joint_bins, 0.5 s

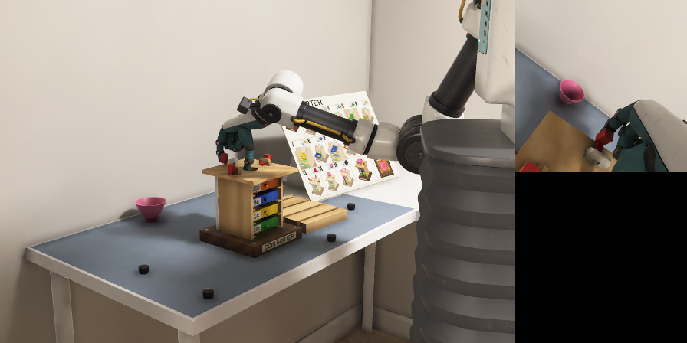R joints 17 16 92 -7 -68 31, 549 -395 180, 15 -9 -98, 86 -49 17, 44, tips 15 6 125, 15 86 125, 7 44 73, -10 40 65, -21 39 59. Torso joints 443. Base. Camera 209 998 516, 19 -95 -24, -98 -20 -1

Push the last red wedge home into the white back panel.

128 128 128 128 128 128 47 131 149 117 131 109 117 128 128 125 128 128 125 128 128 126 128 128 128 128
